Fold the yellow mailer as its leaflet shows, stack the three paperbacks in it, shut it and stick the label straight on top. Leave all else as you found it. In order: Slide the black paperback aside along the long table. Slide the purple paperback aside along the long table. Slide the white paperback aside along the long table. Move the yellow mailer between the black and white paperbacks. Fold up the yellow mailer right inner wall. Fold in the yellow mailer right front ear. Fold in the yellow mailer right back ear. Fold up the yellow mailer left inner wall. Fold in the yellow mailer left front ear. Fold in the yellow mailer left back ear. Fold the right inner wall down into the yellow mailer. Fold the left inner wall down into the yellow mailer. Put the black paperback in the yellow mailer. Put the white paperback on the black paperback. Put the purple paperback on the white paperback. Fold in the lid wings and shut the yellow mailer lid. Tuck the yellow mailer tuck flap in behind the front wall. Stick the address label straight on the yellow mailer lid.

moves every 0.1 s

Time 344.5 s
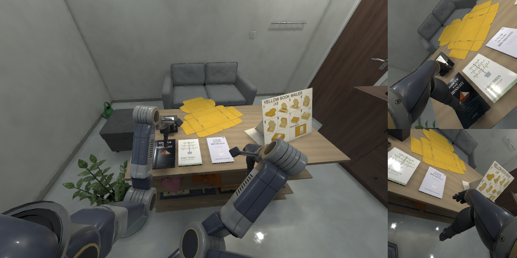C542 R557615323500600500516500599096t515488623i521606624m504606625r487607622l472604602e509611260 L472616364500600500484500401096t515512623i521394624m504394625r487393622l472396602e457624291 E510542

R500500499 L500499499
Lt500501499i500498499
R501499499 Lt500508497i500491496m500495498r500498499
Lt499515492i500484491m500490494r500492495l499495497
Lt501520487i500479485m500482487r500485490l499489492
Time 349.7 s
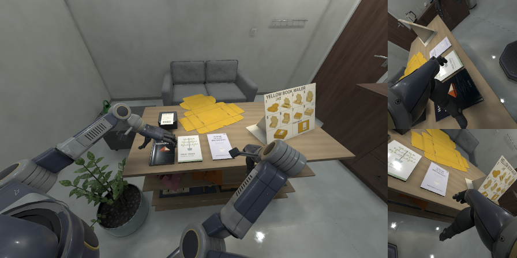C542 R557616323500600500516500599096t515488623i521606624m504606625r487607622l472604602e510612260 L460623351500600500401500490096t515536606i521370607m504370608r487370604l469375583e394582287 E510542

R501506499e499507503
hold
R501499498 L500499498
hold
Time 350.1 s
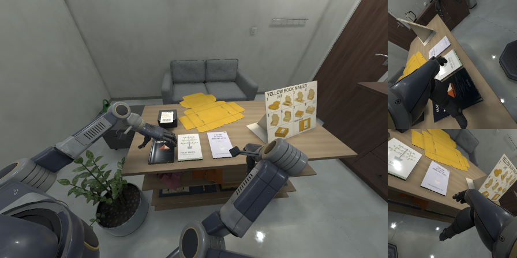C542 R557615323500600500516500599096t515488623i521606624m504606625r487607622l472604602e509611261 L460622351500600500401500490096t515536606i521370607m504370608r487370604l469375583e393582287 E510542

hold
E499502
E488516
E471537
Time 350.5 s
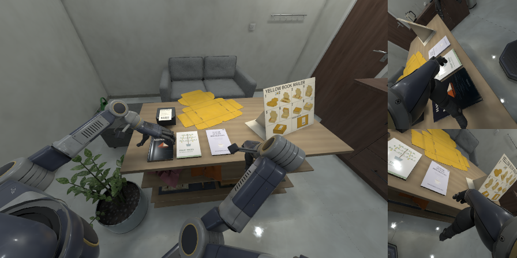C543 R556614324500600500515500599096t515488623i521606624m504606625r487607622l472604602e509611261 L458622350500600500401500489096t515536606i521370607m504370608r487370604l469375583e393581286 E509543

E460552
E464547
hold
hold
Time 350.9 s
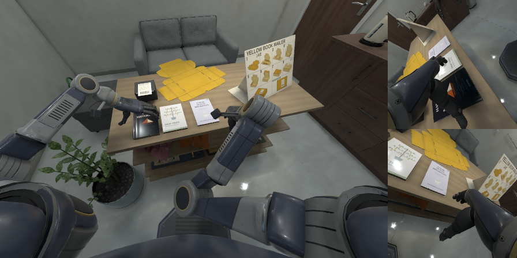C555 R541610333500600500500500600096t515488623i521606624m504606625r487607622l472604602e504607264 L440618344500600500403500474096t515536606i521370607m504370608r487370604l469375583e385577271 E500554

hold
hold
hold
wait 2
L502514499t500498501i500502501r500503503l501502503
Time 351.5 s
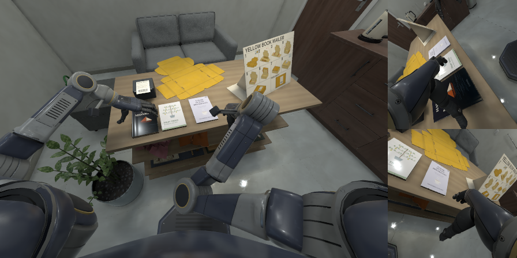C555 R540610333500600500500500600096t515488623i521606624m504606625r487607622l472604602e504606264 L440618344500600500404500473096t515536606i521370607m504370608r487370604l469375583e385577270 E500554

L502528500t500492506i500505503m500503501
L502529500499500499500t500498502i500502501m500501500
L502522499t500492506i500504503m500503502e503509499
L501512499t500484509i500509505m500505503
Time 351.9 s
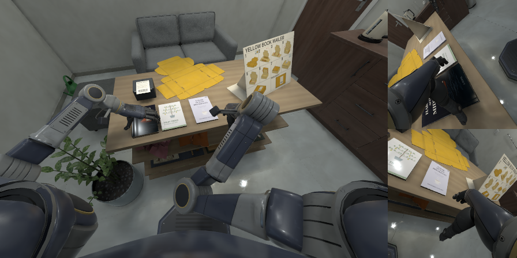C555 R540610333500600500500500600096t515488623i521606624m504606625r487607622l472604602e504606264 L440630344501600499404500473096t516528612i521375610m504373609r487373607l470377586e387583269 E500554

Lt500502499i500499501m500501502
L501499499t500502499i500499500
Lt500510494i500495497
hold
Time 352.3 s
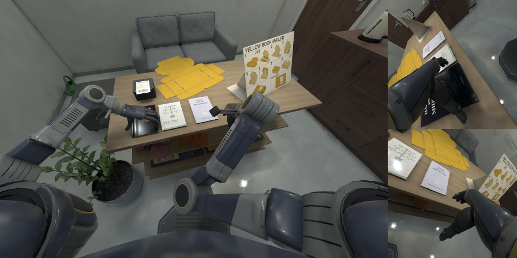C555 R540610333500600500500500600096t515488623i521606624m504606625r487607622l472604602e504606264 L440631344501600499404500473096t515530611i521374610m504373611r487373607l470377586e387583269 E500554

L501501499i500498499
L501504499501500501500
L500505499
L500505498
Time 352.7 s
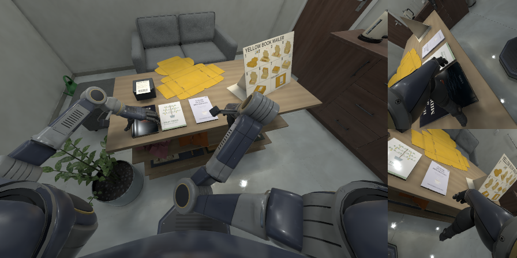C555 R540610333500600500500500600096t515488623i521606624m504606625r487607622l472604602e504606264 L440632344500600500404500473096t515533609i521373610m504373611r487373607l470377586e387584269 E500554

L500505498
L501505499
L501505500
L501504499
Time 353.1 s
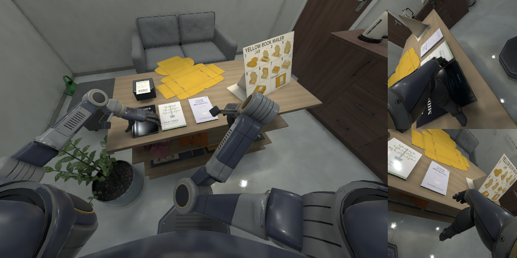C555 R540610333500600500500500600096t515488623i521606624m504606625r487607622l472604602e504606264 L440635344500600500404500473096t515533609i521373610m504373611r487373607l470377586e387585269 E500554

L501504499
L501505499
L501505499
L501504499
